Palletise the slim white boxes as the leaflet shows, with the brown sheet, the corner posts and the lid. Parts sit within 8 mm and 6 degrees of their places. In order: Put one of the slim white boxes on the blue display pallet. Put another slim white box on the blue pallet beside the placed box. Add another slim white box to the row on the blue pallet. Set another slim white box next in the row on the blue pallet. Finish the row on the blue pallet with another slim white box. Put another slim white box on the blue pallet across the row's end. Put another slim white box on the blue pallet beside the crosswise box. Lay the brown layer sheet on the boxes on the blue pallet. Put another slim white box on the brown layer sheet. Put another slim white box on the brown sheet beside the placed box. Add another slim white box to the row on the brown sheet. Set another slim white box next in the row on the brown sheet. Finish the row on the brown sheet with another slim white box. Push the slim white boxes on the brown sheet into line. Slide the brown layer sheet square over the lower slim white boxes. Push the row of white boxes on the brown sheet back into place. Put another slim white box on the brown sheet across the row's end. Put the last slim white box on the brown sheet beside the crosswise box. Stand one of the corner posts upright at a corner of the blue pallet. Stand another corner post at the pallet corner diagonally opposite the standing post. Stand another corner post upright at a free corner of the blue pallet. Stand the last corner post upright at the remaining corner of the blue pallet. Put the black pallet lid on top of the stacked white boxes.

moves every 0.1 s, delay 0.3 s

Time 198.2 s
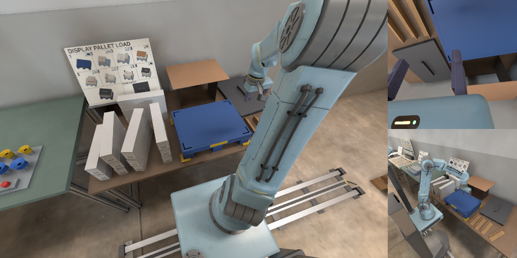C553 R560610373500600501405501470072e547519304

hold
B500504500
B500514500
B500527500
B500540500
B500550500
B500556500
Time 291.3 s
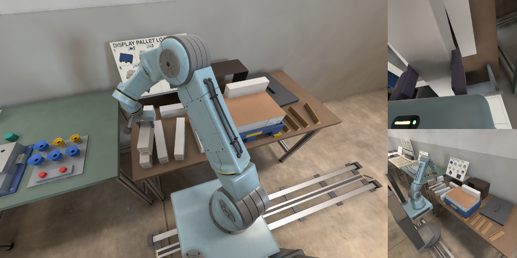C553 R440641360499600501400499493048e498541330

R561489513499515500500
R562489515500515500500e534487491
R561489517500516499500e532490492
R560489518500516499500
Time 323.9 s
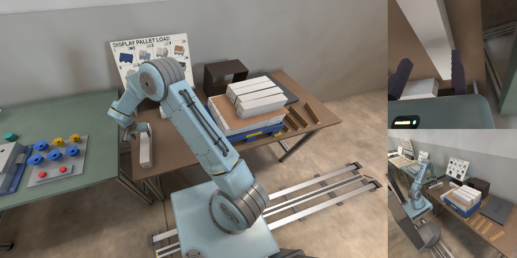C553 R424663356499600500402499480065e480557334

hold
hold
R501514501
R501529501
R501534500
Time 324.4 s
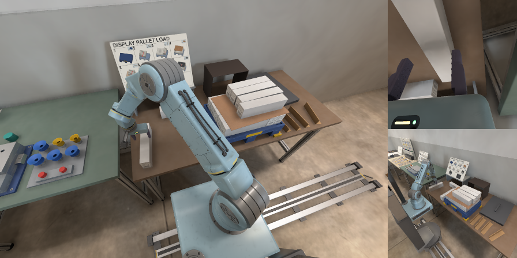C553 R424664356499600500402499480065e480558334

R501527500500500500492
R503517500
R504507501500500500476
R504501501
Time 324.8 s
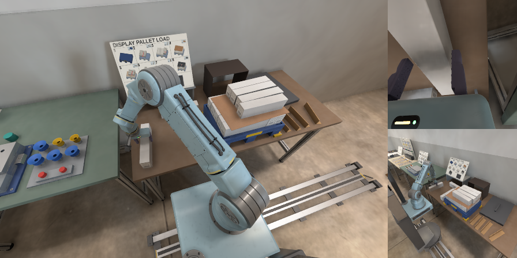C553 R424673356499600500402499480065e477564336

R503500501
hold
hold
hold
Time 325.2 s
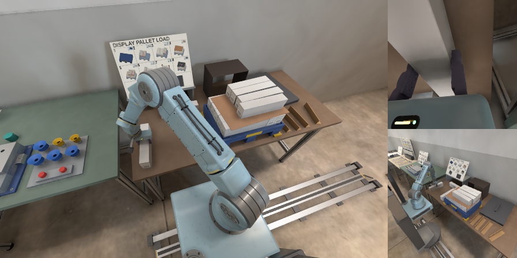C553 R425678356499600500402499480049e476566337

R500487500
R501472500
R504457499500501500500
R508449499500502500500
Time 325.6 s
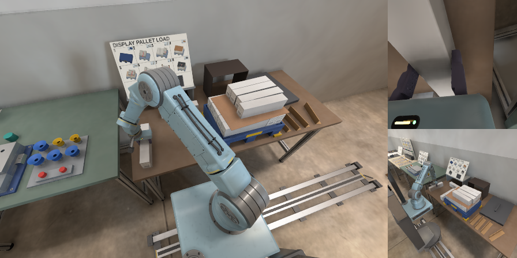C553 R426677356499600500402499480048e476566337

R522450498500505500500e529462488
R537456496500508500500e536460487
R549465496500511500500e539462485
R555472494500513499500e540465483
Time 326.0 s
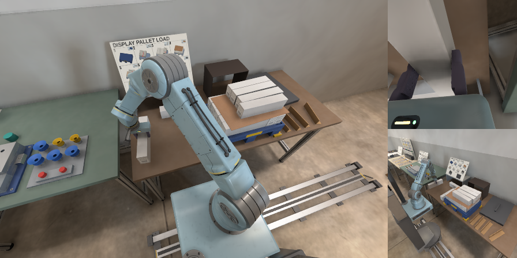C553 R429658356498600501402498483048e483555333

R558475494499513499500e540468481
R558476495499513500500
R558476495500513500500
R558476495500513499500
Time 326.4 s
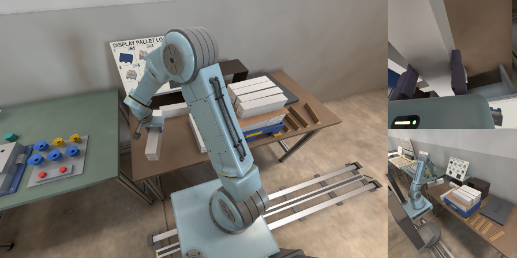C553 R450644354499600501400499500048e500538327

R559475495500514499500
R559476497499514500500
R559477499499514500500
R559478501500514499500
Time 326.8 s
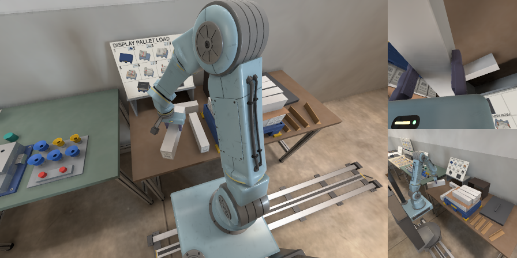C553 R476634352499600501402499519048e516526316

R559478504500514499500
R559478506500514500500
R560479508499515500500
R559480510500515500500
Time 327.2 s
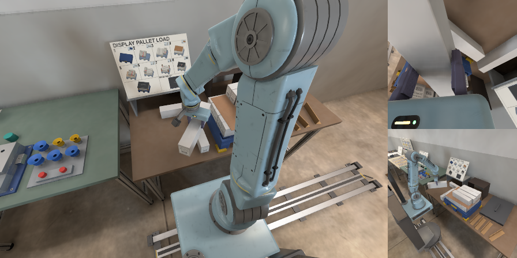C553 R501624352499600501408499540048e530518301

R559481514500515499500
R559481516500515499500
R558482518500515500500
R558483519500515500500
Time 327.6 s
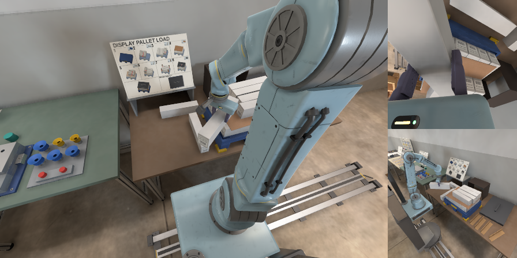C553 R527615356499600501419498559048e536515291

R557484521500515500500
R557485523500516499500
R557485524500516499500
R556486525500515500500
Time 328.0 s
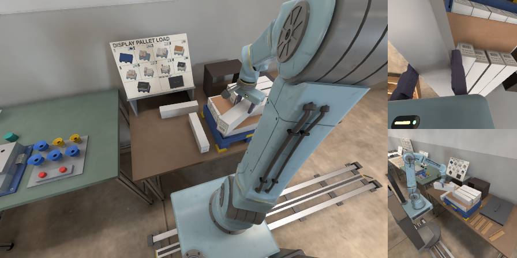C553 R552607364499600501434499576048e541516293

R556487525500515500500
R553491524500514500500e524513528
R544503520500512500500
R534517515500509499500
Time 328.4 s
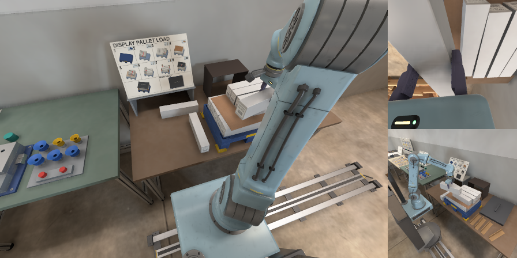C553 R577600375499600501454499589048e547519303

R520530509500506499500
R509540504
R503544501501501500500
R500543500
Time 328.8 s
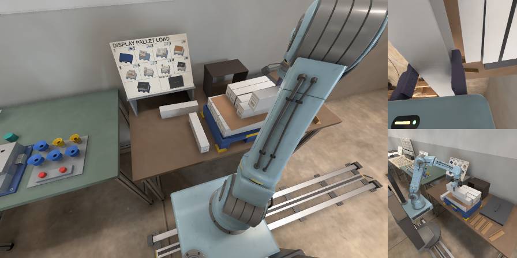C553 R593602382499600501468499595048e556525315

R499535500
R499526500
R500514500
hold
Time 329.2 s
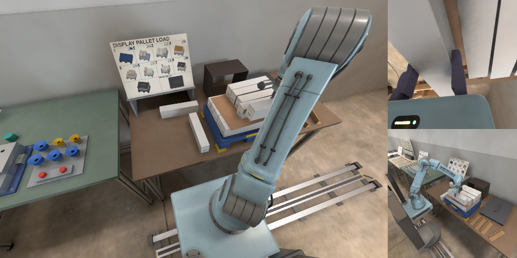C553 R596622383499600501471499596048e560529322

hold
hold
R499511502
R498521504
R497518509
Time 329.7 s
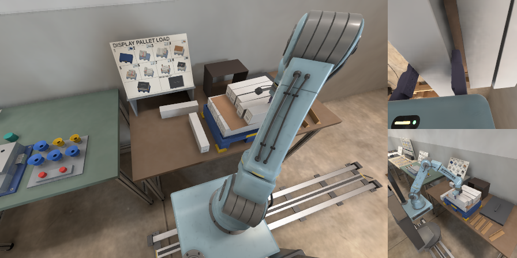C553 R596627384500600501471498596048e561531325

R496508511
R497503506
R500503500
hold
